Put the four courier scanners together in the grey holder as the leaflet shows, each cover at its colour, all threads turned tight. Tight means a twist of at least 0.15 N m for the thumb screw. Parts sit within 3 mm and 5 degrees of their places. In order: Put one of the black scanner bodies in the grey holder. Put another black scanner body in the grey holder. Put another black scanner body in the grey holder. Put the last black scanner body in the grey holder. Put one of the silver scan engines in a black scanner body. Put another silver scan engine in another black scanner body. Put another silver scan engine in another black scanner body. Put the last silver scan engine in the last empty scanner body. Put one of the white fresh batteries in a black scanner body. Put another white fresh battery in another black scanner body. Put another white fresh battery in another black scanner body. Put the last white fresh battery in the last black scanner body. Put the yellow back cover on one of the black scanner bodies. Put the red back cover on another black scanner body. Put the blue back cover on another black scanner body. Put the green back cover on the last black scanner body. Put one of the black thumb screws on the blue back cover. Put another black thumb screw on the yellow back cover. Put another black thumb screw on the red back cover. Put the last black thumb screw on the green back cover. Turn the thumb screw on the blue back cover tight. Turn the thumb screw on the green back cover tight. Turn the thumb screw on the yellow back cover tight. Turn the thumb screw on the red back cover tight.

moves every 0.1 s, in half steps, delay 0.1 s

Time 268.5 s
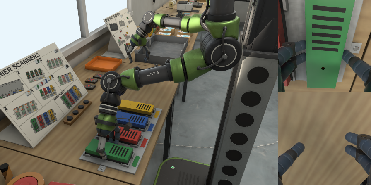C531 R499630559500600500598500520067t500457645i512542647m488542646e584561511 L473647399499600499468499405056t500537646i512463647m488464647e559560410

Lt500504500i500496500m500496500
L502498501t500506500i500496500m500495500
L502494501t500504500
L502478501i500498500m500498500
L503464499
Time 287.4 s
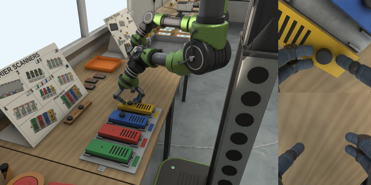C531 R499630559500600500598500520067t500457645i512542647m488542646e584561511 L489646469503600500402503480032t500525630i512476631m488476630e548560403

L471456500499502502500
L443452499
L404460501
L376470500499500502500
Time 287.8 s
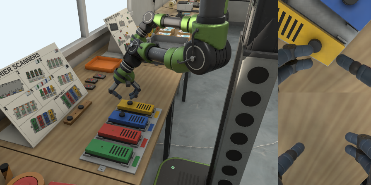C531 R499630559500600500598500520067t500457645i512542647m488542646e584561511 L482638469503600500402503481033t500526630i512475631m488475630e548561404

L359484499
L354494499500502504500
L354510499
L358524496
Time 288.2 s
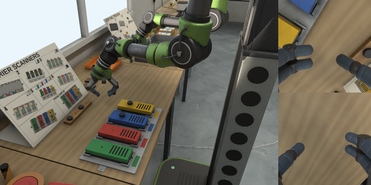C531 R499630559500600500598500520067t500457645i512542647m488542646e584561511 L453636469502600500402502482033t500526630i512475631m488475630e534560418

L375536498
L397540497498500504500
L434530499
L465514499
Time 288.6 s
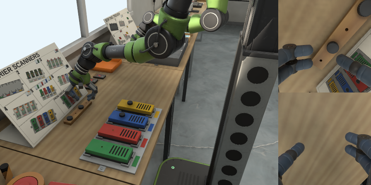C531 R499630559500600500598500520067t500457645i512542647m488542646e584561511 L435643469501600500402501482033t500526630i512475631m488475630e521557426

L487502498501502503500
hold
hold
hold
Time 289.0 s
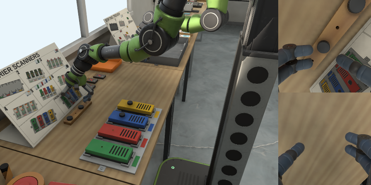C531 R499630559500600500598500520067t500457645i512542647m488542646e584561511 L432644469500600500401500483033t500526630i512475631m488475630e516556429

L500500500
hold
L500502500t500499499i500501499
L502512501t500499500i500501500m500501500
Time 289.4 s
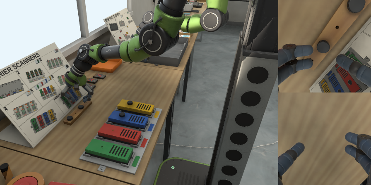C531 R499630559500600500598500520067t500457645i512542647m488542646e584561511 L431644469500600500401500483033t500526630i512475631m488475630e516556429

L501526503i500501500
L501538503
L502544501
L501534498
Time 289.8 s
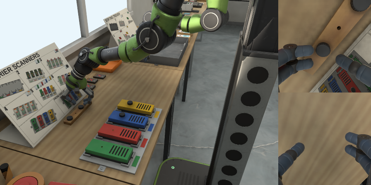C531 R499630559500600500598500520067t500457645i512542647m488542646e584561511 L431649470500600500401500483032t500525630i512476631m488476630e514555430

L501518498
hold
hold
hold
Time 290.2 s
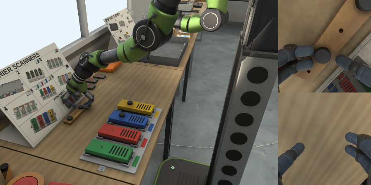C531 R499630559500600500598500520067t500457645i512542647m488542646e584561511 L431653470500600500401500483031t500525630i512476631m488476630e511553432

Lt500495500i500505500m500505500
hold
Lt500495500i500505500m500505500
Lt500495500i500505500m500505500
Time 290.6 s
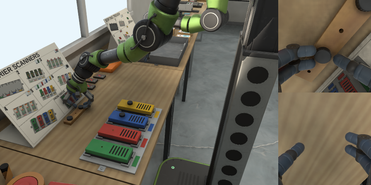C531 R499630559500600500598500520067t500457645i512542647m488542646e584561511 L431653470500600500401500483023t500521630i512480631m488480630e511553432

Lt500495500i500505500m500505500
Lt500498499i500501499m500501500
Li500501499
Lt500497498i500503498m500502499
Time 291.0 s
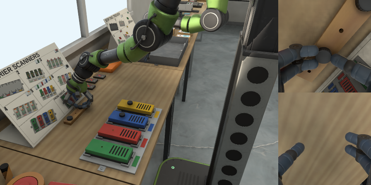C531 R499630559500600500598500520067t500457645i512542647m488542646e584561511 L431652470500600500401500483018t500518629i512482631m488483631e511553432

L501498498501498498500t500497499i500503499
L503496499502498496500
L503490499500500496500i500503499
L503482499
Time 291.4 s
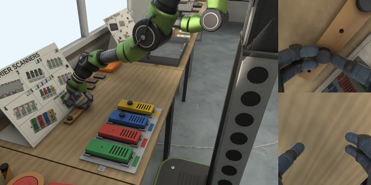C531 R499630559500600500598500520067t500457645i512542647m488542646e584561511 L431652470501600500402502482017t500517629i512483631m488484630e511553432

L501474498501500498500
L503468499
L511456490500494500500
L528442469500482500500
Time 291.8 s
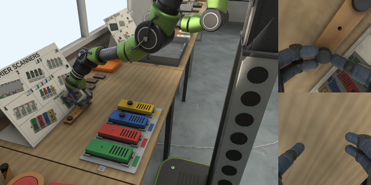C531 R499630559500600500598500520067t500457645i512542647m488542646e584561511 L431647470503600501402503482017t500517629i512483631m488484630e513554431

L550440446500466500500
L570450423500452500500
L583468409500442500500
L589484401500436500500
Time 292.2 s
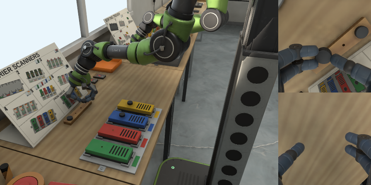C531 R499630559500600500598500520067t500457645i512542647m488542646e584561511 L440638460502600501408502461016t500517629i512483631m488484630e524559423

L589494401499436497500
L589500401499436497500
L589506401498436499500
L589518401498436499500
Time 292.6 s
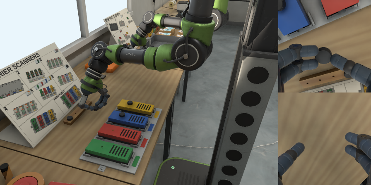C531 R499630559500600500598500520067t500457645i512542647m488542646e584561511 L458637440501600503435503424016t500517629i512483631m488484630e543561411

L584526407498440499500
L573532422498448499500
L554528442498462499500
L532518465498476499500
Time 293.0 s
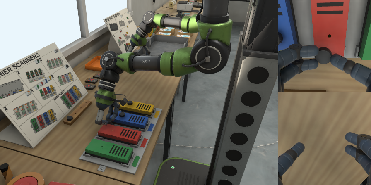C531 R499630559500600500598500520067t500457645i512542647m488542646e584561511 L471641426501600503461503408016t500517629i512483631m488484630e552560407

L518508482
L505502494500496500500
L504500497
hold
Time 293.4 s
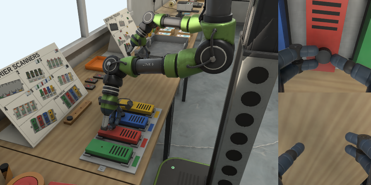C531 R499630559500600500598500520067t500457645i512542647m488542646e584561511 L474643423501600503468503405016t500517629i512483631m488484630e555560407

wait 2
L502502501
L503506504
L503510504
L503512504
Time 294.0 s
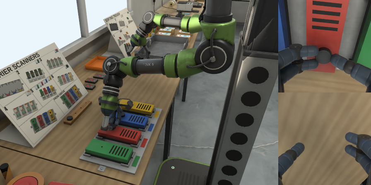C531 R499630559500600500598500520067t500457645i512542647m488542646e584561511 L474644423501600503468503405016t500517629i512483631m488484630e554560407

L502512501
L502510501
hold
L501502498
